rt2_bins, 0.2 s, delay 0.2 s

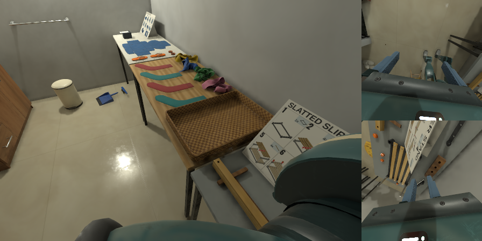R 51 -675 1180, -30 8 -95, 62 -74 -25, 28. L 402 318 1144, 0 0 -100, 0 -100 0, 110. Base. Camera 108 -36 1409, 67 -32 -67, -43 -90 0

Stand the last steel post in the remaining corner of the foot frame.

0 128 128 128 128 128 128 191 128 128 128 128 128 128 0 86 129 128
